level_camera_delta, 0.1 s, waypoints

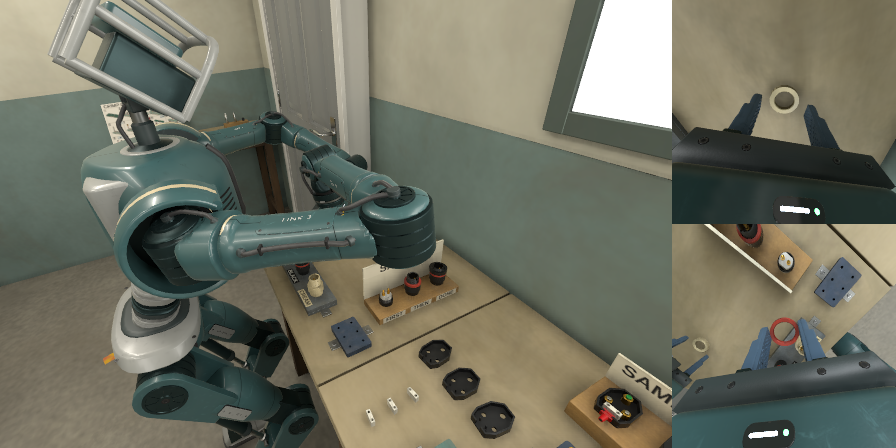R -14 441 608, 18 98 -5, -28 0 -96, 39. L 25 563 875, 0 100 0, 100 0 9, 60. Base. Camera 598, -4 53 85, 100 8 0

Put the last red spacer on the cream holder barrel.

R452512498500501501493 L500500500500501500500 B499500500
